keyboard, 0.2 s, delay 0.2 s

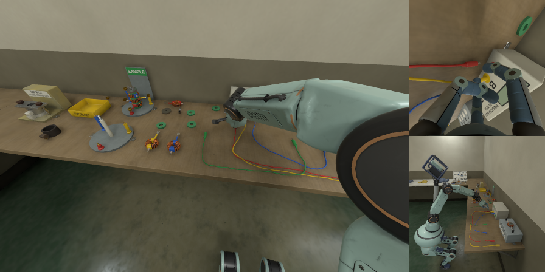R 152 415 517, 18 77 61, 28 -64 72, 31, tips 0 28 102, 19 10 146, -18 11 146. Base. Camera 1279, 0 70 71, 100 0 0

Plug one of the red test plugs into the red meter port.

> d2 f13 s2 q5
